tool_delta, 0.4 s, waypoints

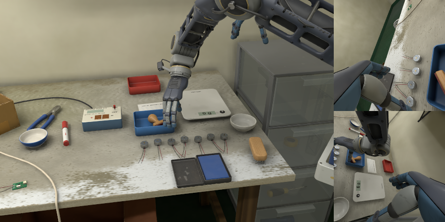R 236 278 930, 0 100 0, -80 0 60, 81, tips 13 -10 103, 18 89 104, 3 90 105, -11 90 102. L 7 482 831, 8 100 -6, 39 2 92, 81, tips 13 10 103, 18 -87 105, 4 -89 105, -11 -89 102. Camera 574, -1 49 87, 100 2 0

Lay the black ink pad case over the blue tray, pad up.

R500500500500500500500 L419443518497505466500t500500500i500497499m500500500r500499500
